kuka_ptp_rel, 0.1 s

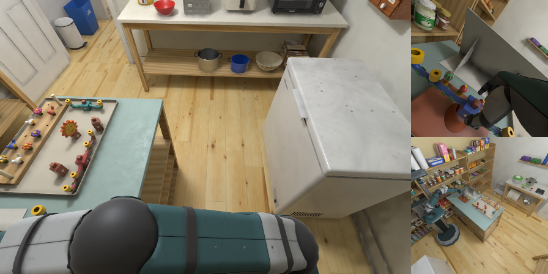R joints -93 48 76 18 7, 2 713 143, -7 3 -100, 4 100 3, 36, tips 15 12 125, 15 82 126, 6 43 73. Torso joints 687. Base. Head 0 54. Camera 13 173 768, 58 0 -81, 0 -100 0

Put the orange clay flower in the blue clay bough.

PTP_REL {A1 0.00, A2 -0.44, A3 0.05, A4 0.39, A5 0.00}
GRIP(36.2)
